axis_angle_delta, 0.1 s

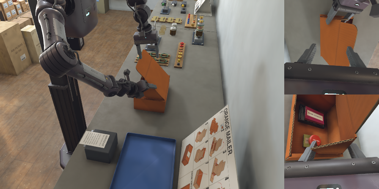R 460 -107 129, 49 71 -51, 73 -1 68, 73. L 445 -56 305, 17 0 -98, -98 0 -17, 76. Base. Camera 622 -1048 851, -16 77 -62, 98 21 1

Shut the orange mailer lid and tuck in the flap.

right position: 0.0 0.0 -0.1; rotation: -0.97 -0.07 0.24 0.7; gripper: 6.7
left position: 0.1 -0.1 -0.9; rotation: 0.13 0.09 0.99 0.3
